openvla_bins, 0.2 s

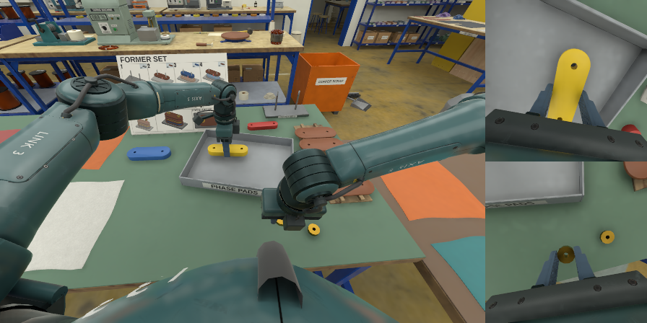R 92 133 431, 0 55 84, 100 1 -1, 28. L -54 -47 666, 1 70 71, 4 -71 70, 45. Base. Head 8 45. Camera 1316, 0 -71 -71

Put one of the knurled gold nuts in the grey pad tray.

128 122 121 128 128 128 0 128 134 135 128 129 129 83 128 128 128 128 128
